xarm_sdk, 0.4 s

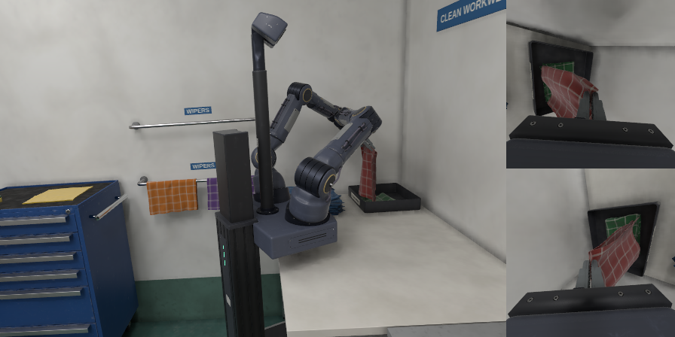R 622 142 1115, 66 -11 -74, -67 36 -65, 3. L 667 263 1116, 61 -23 -75, 71 -26 66, 4. Base. Camera -554 -1137 1420, 38 90 -22, 91 -40 -7
right.set_servo_cartesian([622.0, 141.5, 1115.0, -138.8, 9.8, -110.1])
right.set_gripper_position(23)
left.set_servo_cartesian([666.8, 262.7, 1115.6, 139.0, 0.2, 69.7])
left.set_gripper_position(31)
base.move(0.0, 0.0, 0.0)

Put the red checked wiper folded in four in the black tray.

right.set_servo_cartesian([640.2, 133.8, 1078.4, -136.0, 9.8, -111.0])
right.set_gripper_position(17)
left.set_servo_cartesian([688.7, 253.8, 1079.5, 135.7, 0.3, 69.2])
left.set_gripper_position(15)
